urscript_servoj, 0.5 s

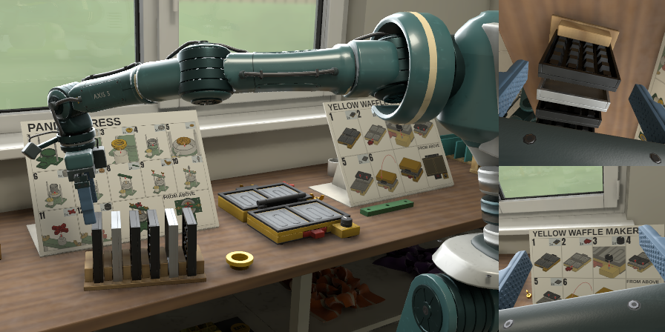R joints 19 76 -23 135 13 -26 -123, 488 -221 393, 89 44 -7, 45 -88 13, 110. L joints 62 87 -84 45 110 -80 -136, 274 727 150, 0 -14 -99, 100 -1 0, 104. Torso joints 472. Base. Camera -841 688 563, 93 -23 -29, -23 -97 3
servoj([0.3271, 1.3253, -0.3930, 2.3644, 0.2328, -0.4505, -2.1468]) # right
rq_move(0) # right
servoj([1.0875, 1.5249, -1.4590, 0.7837, 1.9202, -1.3962, -2.3781]) # left
rq_move(14) # left
set_torso([0.472])
set_base([0.000, 0.000, 0.0000])

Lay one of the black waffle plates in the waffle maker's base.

servoj([1.0178, 1.5024, -1.4929, 0.7765, 1.9928, -1.3185, -2.3929]) # left
set_base([0.000, 0.000, 0.0001])
